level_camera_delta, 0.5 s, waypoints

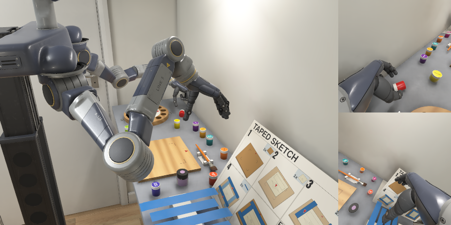R 100 369 789, 0 100 0, 97 0 23, 96, tips 15 -12 123, 21 106 124, 4 106 125, -13 107 122, -28 104 102. L 57 609 1440, -6 87 -49, -99 0 12, 46, tips 15 -16 125, 23 -77 125, 6 -77 125, -10 -40 66, -21 -39 60. Base. Camera 673, -1 41 91, 100 2 0

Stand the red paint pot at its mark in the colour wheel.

R500500500 L502538500500501500491t500495500i500505500m500504500r500500500l500500500 B500500500
